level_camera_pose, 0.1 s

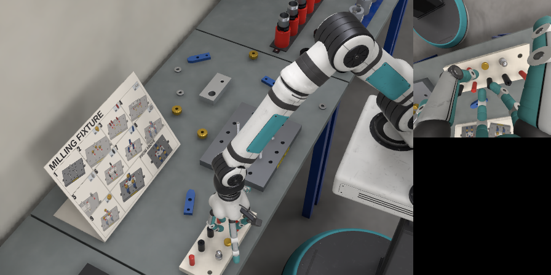R 28 1388 875, 0 100 1, -98 0 17, 32, tips 0 -24 146, 112 -36 129, 14 20 146, -14 19 147, -112 -36 129. Base. Camera 1497, -2 76 65, 100 2 0
R507847469500600501402500517032t500500500i500500500m500500500r500500500l500500500 B500500500

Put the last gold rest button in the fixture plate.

R507859467500600500410500543032
